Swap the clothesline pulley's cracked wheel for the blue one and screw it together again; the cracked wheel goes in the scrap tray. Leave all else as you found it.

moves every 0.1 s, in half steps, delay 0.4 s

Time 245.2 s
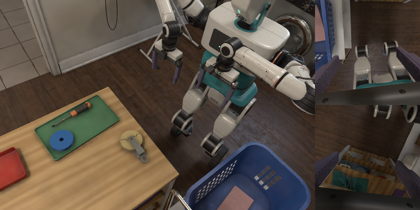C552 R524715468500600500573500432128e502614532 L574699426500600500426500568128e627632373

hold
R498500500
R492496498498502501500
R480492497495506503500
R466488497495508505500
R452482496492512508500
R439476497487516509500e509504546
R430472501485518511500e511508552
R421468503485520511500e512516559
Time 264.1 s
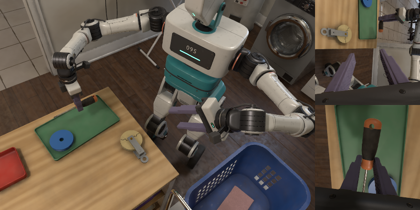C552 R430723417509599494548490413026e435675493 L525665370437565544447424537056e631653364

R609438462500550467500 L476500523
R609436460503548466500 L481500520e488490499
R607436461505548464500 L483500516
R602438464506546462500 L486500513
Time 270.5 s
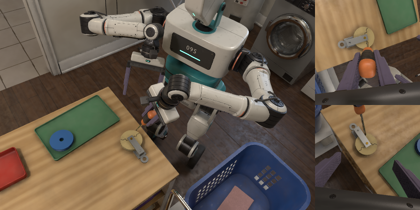C552 R496695413482587454402488514118e440653475 L502687381474595519455471584029e593641365

R523576427465548508500e626498402 L468506519487518486500
R520564437467540506500e610516425 L478504515490512489500
R515544456476526504500e576524453 L485502509494508492500
R510524476485514500500 L490502506
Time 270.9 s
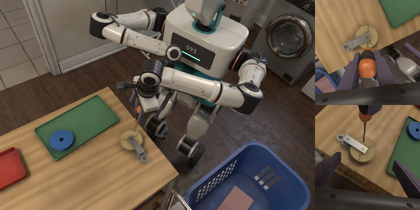C552 R500709405457577453417487554118e457642455 L494689386491599508467489594029e574637374

hold
R502502499
hold
hold
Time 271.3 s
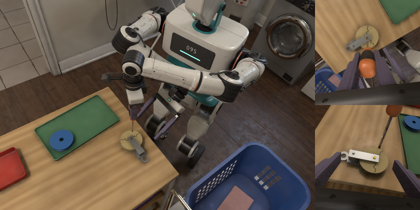C552 R504722392439563452437498578118e480644438 L489690389501600501476499597029e562636383

R493506494 L500500500
R483512487 L500504500
R469522476 L500510500
R457530466502502500500 L502514499
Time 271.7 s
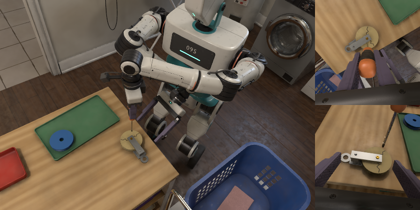C552 R504723391438562452439500579118e482645437 L489691389501600501476500597029e562636383

R453532465 L502520499500498500500
R460530469500500498500 L500524498500496502500
R478530482 L500526498
R493528494 L502524499500498500500
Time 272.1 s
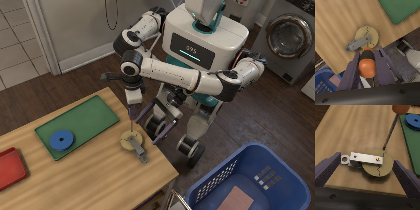C552 R501726388438562452439500579118e480647438 L489692390501600501476499597029e562636383

R502528500 L502522500500498500500
R502524500 L502516500
R500518500 L500510498
R500512500 L500506498
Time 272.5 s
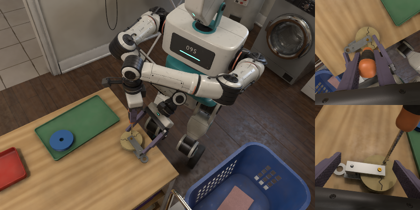C552 R492733381438563453440500580118e476650439 L489697389500600500475500597029e563638381

R500506500 L500502500500498500500
hold
hold
R500500500500500500460
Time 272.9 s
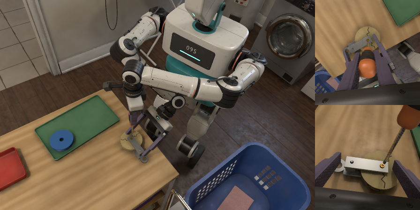C552 R493738381438563453439500580118e477654438 L489701389500600500474500597029e563640380

R500500500500500500460
R500500500500500500460
L500500500
R500500500500500500460
R500500500500500500460
R500500500500500500490
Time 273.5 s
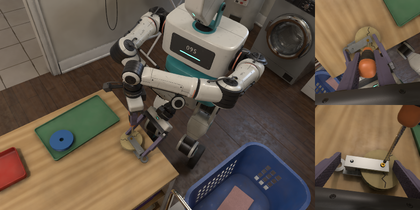C552 R493739381438563453439500580118e477655438 L489701389500600500473500596029e563640380

R500500500500500500490
R500500500500500500490
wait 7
L500508500
L498518500
L498524500
L500522500500496500500
